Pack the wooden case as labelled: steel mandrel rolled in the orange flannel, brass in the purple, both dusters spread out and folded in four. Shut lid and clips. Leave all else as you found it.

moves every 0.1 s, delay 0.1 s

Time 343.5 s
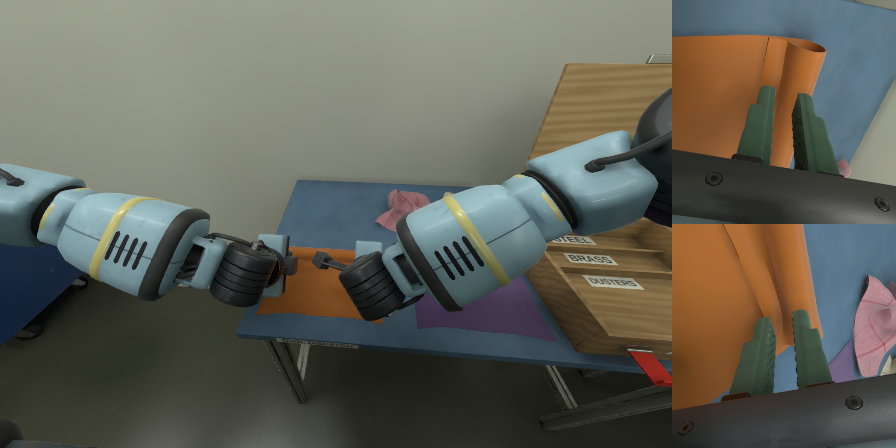C542 R512608329507571570507429570015e567519287 L468606334507571570507429570015e395532294 E505542

R499490491 L499490491
R499495495 L499495495
hold
R500500500 L500500500
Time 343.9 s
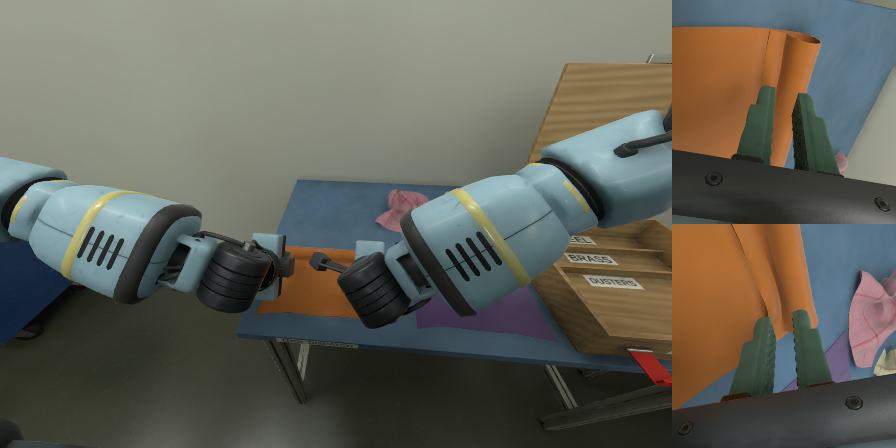C542 R512605326507571570507429570015e567517286 L467603331507571570507429570015e395530293 E505542

hold
hold
R500499504 L502499504
R499497510 L503497509
R498497515 L505497515
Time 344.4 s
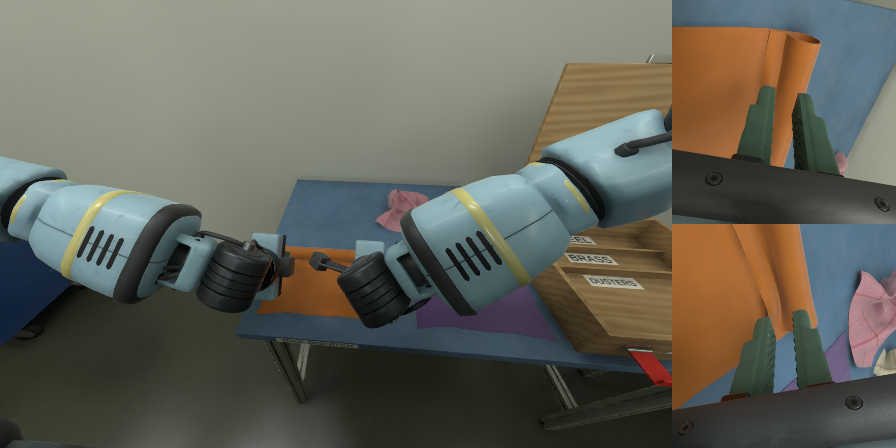C542 R512605327508571570507429570015e567517286 L467603331507571570507429570015e395530293 E505542

R498497519 L506497519
R499497523 L505498523
R500498525e499502501 L505499525e507498503
R501501525e499503502 L504500526e506499502
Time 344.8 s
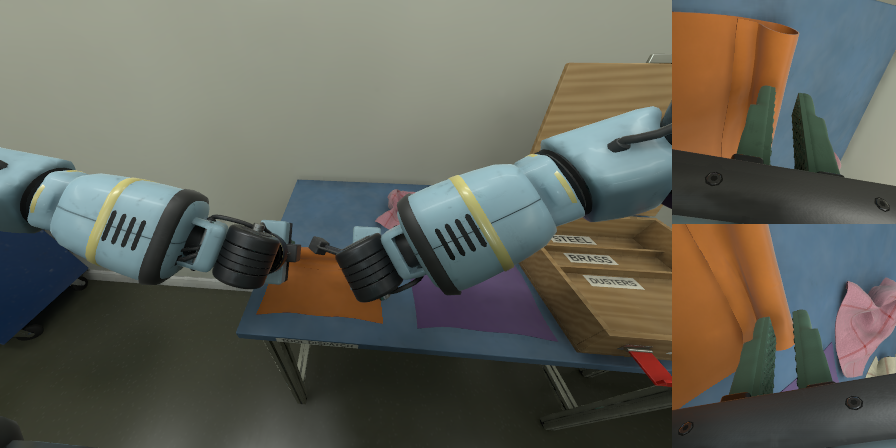C542 R511603335508571570507429570015e567518287 L470602339507571570507430571015e397530294 E505542

R502503525e499506503 L503502526e507503503
R502506524 L502507524e506504504
R502509522e504516505 L502510521
R502514517e506524507 L501514517
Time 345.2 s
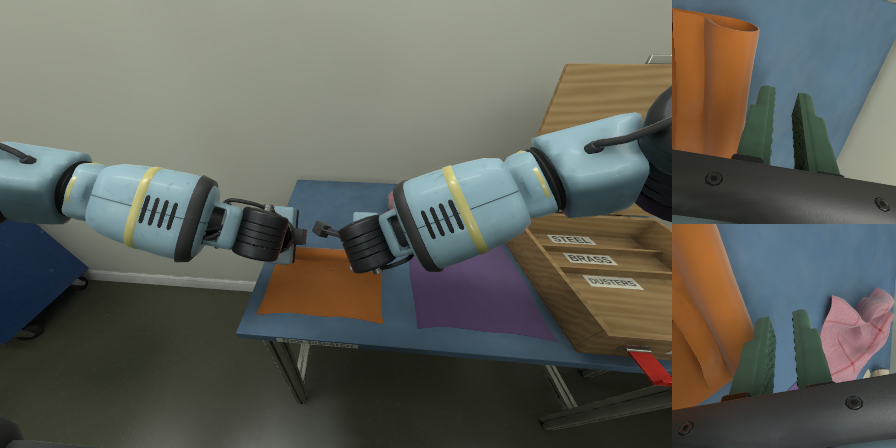C542 R512606347508571570507429571015e567523289 L471604351507571570507430571015e401531297 E505542

R502516512 L502516512
R501515508 L501515507
R500512504 L500512504
R500507500 L500507500
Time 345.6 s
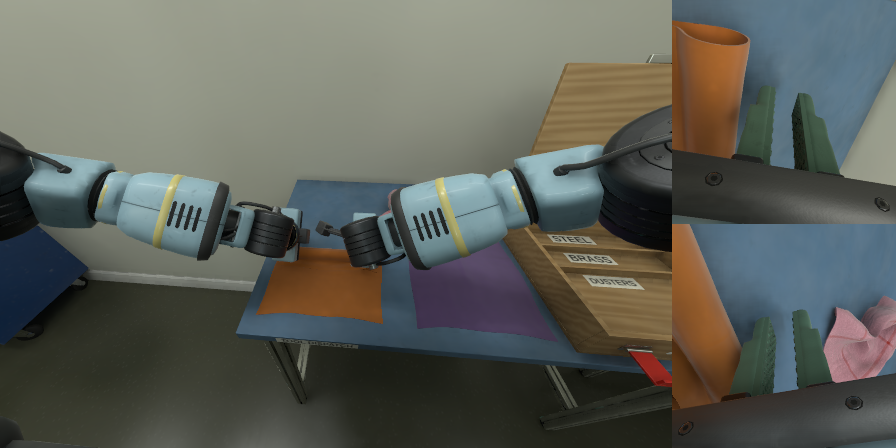C542 R513611352508571570507429571015e567529290 L472609356507571570507430571015e403535298 E505542

R500502497 L500502497
R500500493 L499500493
R499499491 L499499490
R498498488 L499497488
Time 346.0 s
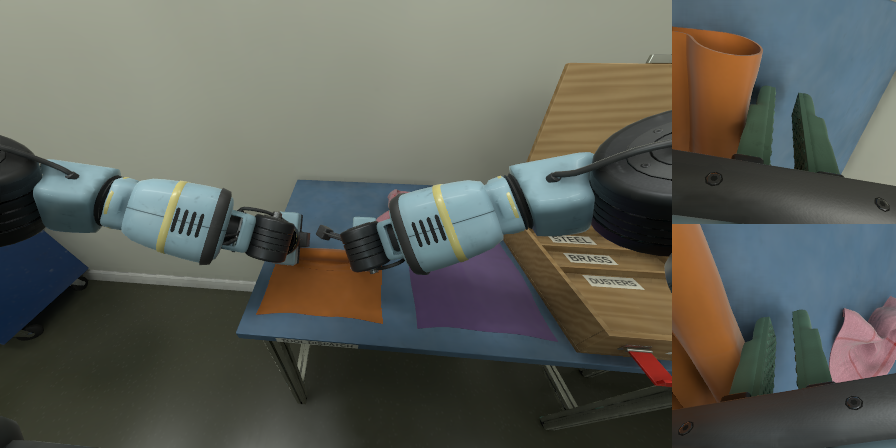C542 R513613351507571570507429570015e567530290 L472611355507571570507430571015e403536298 E505542

R498496485 L499495486
R499494485 L498494486
R499494485 L498494485
R498494485 L499494485e496492497
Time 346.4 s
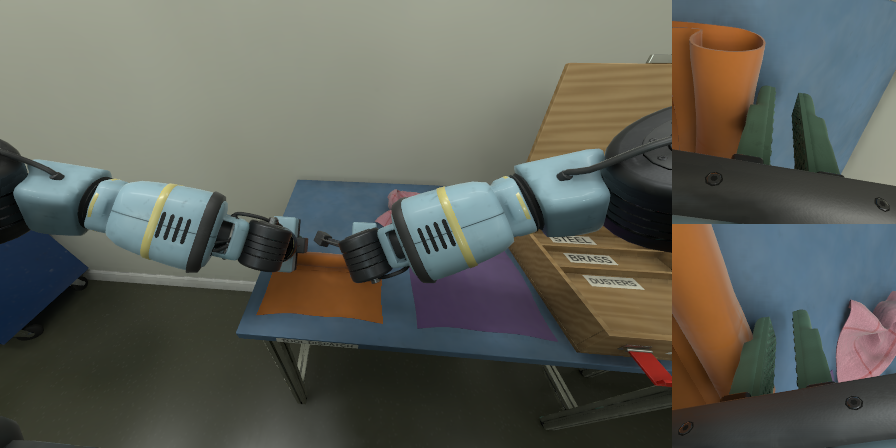C542 R512611344507571570507429570015e569528290 L471609348507571570507429571015e400535297 E505542

R498495485 L499494485
R498495485 L499495485500500500500
R498495485 L498495485
R498496486e499492498 L498496486
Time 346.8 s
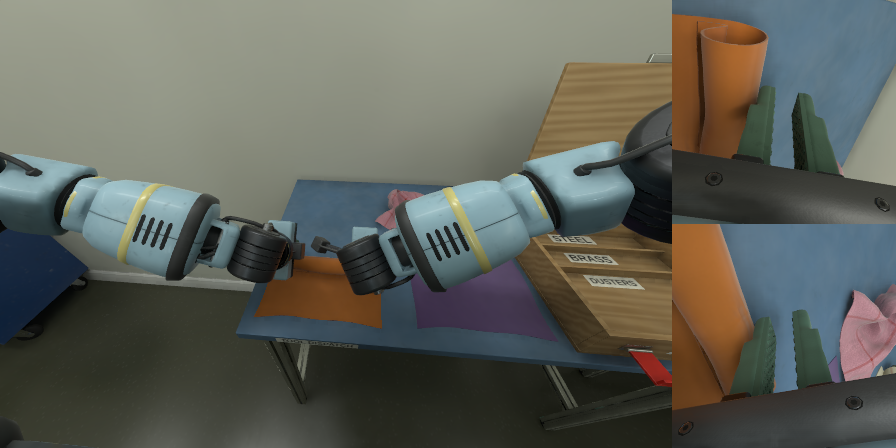C542 R511608338507571570507429570015e569526289 L470607343507571570507429570015e399533296 E505542

R499498487 L499497487
R499499488 L499499488
R499500489 L499500489
R499500490 L499500490
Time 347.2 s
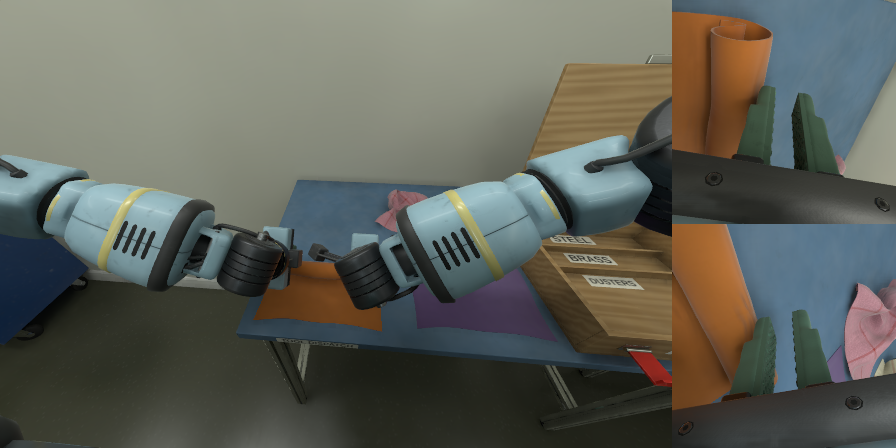C542 R511607333507570571507429570015e569524289 L470606337507571570507429570015e397532295 E505542

R499500491 L499500491
R499498494 L500498495
R499495498 L500495498
R500494500 L500494500
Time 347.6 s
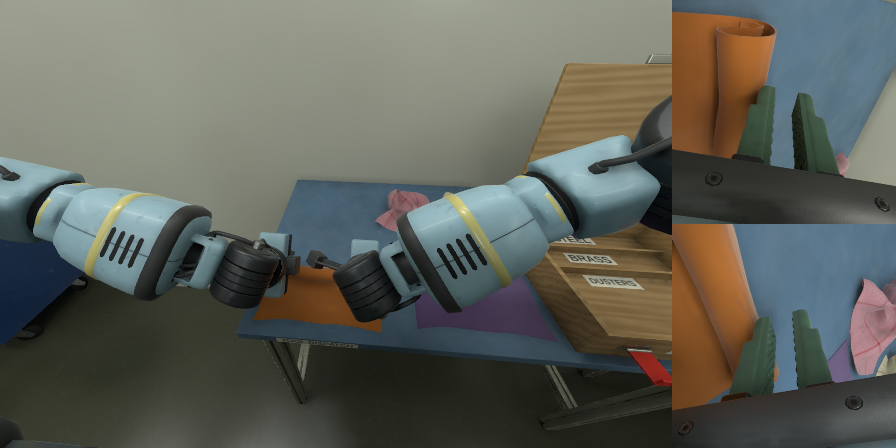C542 R510607329507571570507429570015e568523288 L469605333507571570507429570015e397532295 E505542

R500495500 L500495500
hold
R500499500 L500499500
hold
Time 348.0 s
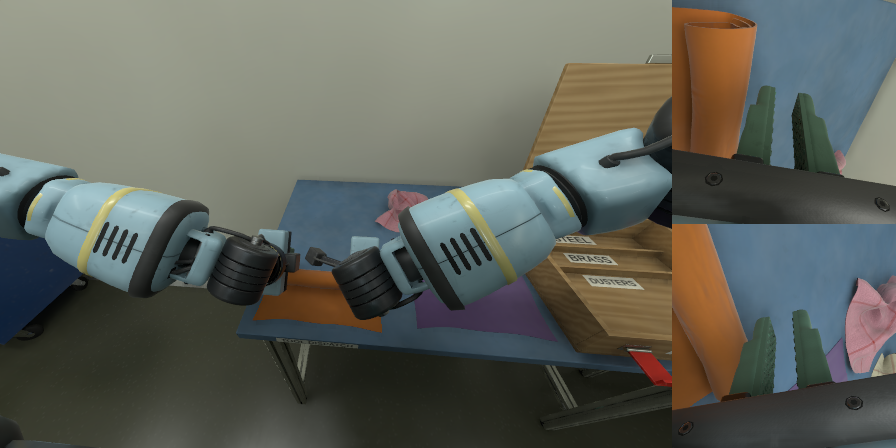C542 R510605329507571570507429570015e569522288 L470603333507571570507429570015e396531294 E505542

hold
hold
R500496498 L500496498
R500493497 L500493498
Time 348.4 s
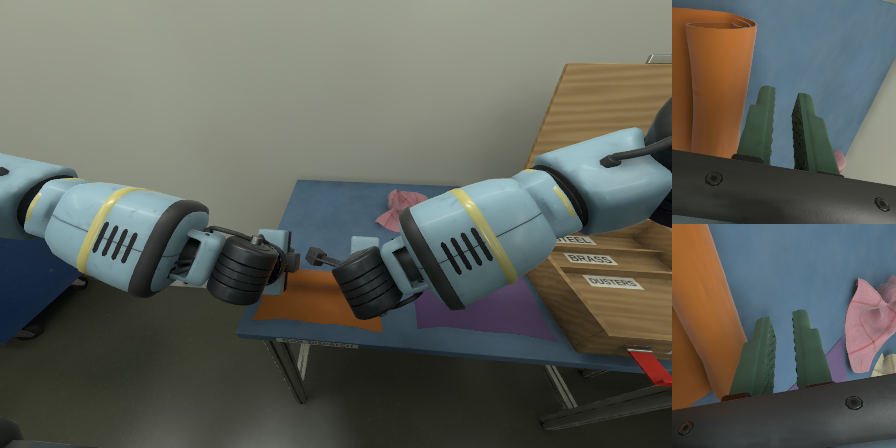C542 R510604328507571570507429570015e569522288 L469602333507571570507429570015e396531294 E505542

R500500504 L500500505e502497500
R501511513 L501511513
R502519517e497513505 L502519517
R502520515e497514505 L502521515
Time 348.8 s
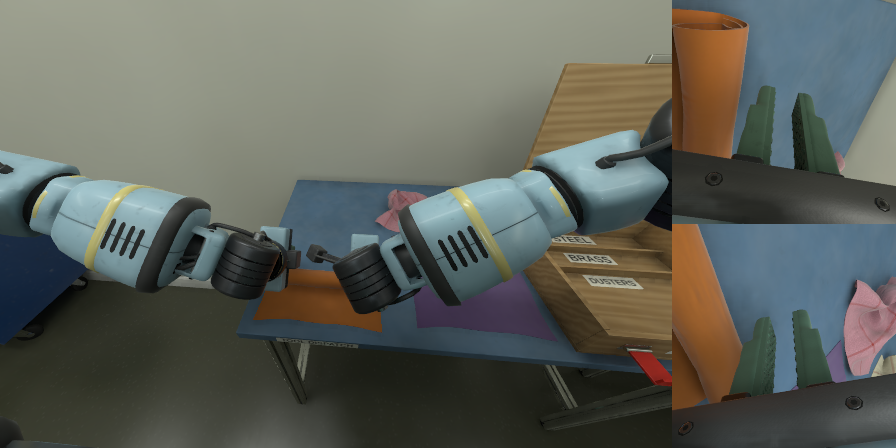C542 R511608333508571570507429570015e569524289 L470606337507571570507429570015e398532295 E505542

R501517509e497512504 L500517509
R501512504e499507502 L500512504
R500506500 L500506500
R500502497 L500502496
